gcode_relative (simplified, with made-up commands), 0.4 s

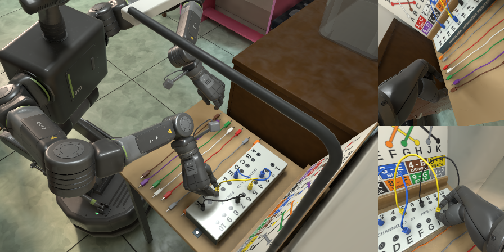R 627 -142 89, 49 19 -85, 36 -93 0, 0, tips 15 37 124, 16 59 126, 7 45 62, -10 43 56, -22 41 51. L 504 157 99, 8 25 -97, -96 30 0, 8, tips 15 -30 124, 15 -64 125, 7 -43 74, -10 -40 66, -21 -39 60. Base. Camera 714 -543 900, -24 57 -79, 92 39 0

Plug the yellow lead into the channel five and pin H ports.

T1 G91 G1 X0.2 Y0.9 Z-5.9 A0.0 B0.0 C0.0 S0.4
